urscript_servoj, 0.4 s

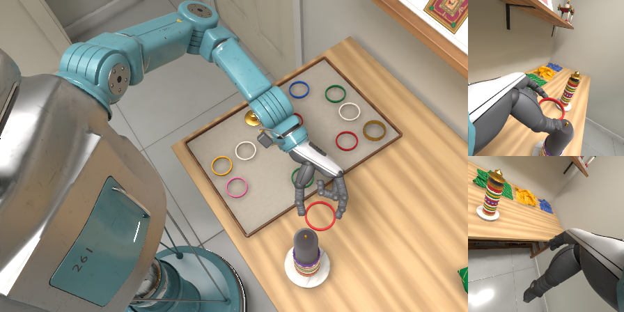R joints 42 48 -26 103 49 -81 20, 526 -316 305, 0 0 -100, 99 15 0, 96, tips 15 -12 123, 21 106 124, 4 106 125. L joints 5 62 -20 122 49 -31 75, 451 222 275, 20 -77 -60, -97 -25 0, 36, tips 16 -11 125, 15 -80 126, 6 -44 66. Torso joints 437. Base. Camera 536 -84 1119, -31 38 -87, 91 38 -15
servoj([0.7405, 0.8332, -0.4528, 1.8049, 0.8472, -1.4183, 0.3427]) # right
rq_move(0) # right
set_thumb([0.015, -0.012, 0.123]) # right
set_index([0.021, 0.106, 0.124]) # right
set_middle([0.004, 0.106, 0.125]) # right
servoj([0.0908, 1.0780, -0.3429, 2.1244, 0.8602, -0.5433, 1.3099]) # left
rq_move(159) # left
set_thumb([0.016, -0.011, 0.125]) # left
set_index([0.015, -0.080, 0.126]) # left
set_middle([0.006, -0.044, 0.066]) # left
set_torso([0.437])
set_base([0.000, 0.000, 0.0000])

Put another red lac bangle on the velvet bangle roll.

servoj([0.7413, 0.8331, -0.4528, 1.8049, 0.8474, -1.4185, 0.3428]) # right
servoj([0.0288, 0.8943, -0.3078, 2.2548, 0.5743, -0.7287, 1.4629]) # left
rq_move(199) # left
set_thumb([0.016, -0.017, 0.124]) # left
set_index([0.016, -0.074, 0.125]) # left
